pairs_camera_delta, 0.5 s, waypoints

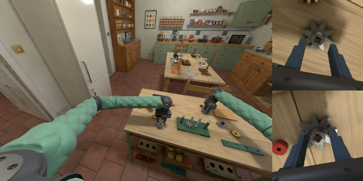R 663 190 878, 1 81 58, -29 56 -78, 40. L 201 248 746, 1 81 58, 99 6 -10, 40. Base. Camera 1500, -1 -81 -59

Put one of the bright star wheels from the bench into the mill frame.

R: position x=+0 y=+3 z=+2 rotation rx=+0.1 ry=+0.1 rz=+0.0 grip=-40 | L: position x=+0 y=+0 z=+0 rotation rx=+0.1 ry=+0.1 rz=-0.1 | base forward=+0 left=+0 turn_left=+0.0
